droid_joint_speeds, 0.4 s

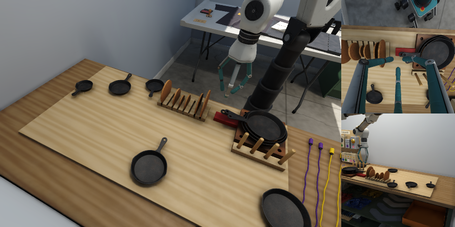R joints 44 112 -74 142 77 -60 9, 254 -479 171, 0 0 -100, 90 44 0, 31, tips 0 -22 199, 19 10 199, -19 11 199. Torso joints 488. Base. Camera 715 -824 596, -66 18 -73, 20 98 6

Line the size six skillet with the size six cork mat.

[0.02, 0.19, -0.13, -0.06, 0.06, 0.14, 0.45, 0.81, 0.000, 0.000, 0.000, 0.000, 0.000, 0.000, 0.000, 0.000, 0.000, -0.003, 0.000, 0.000, 0.000]
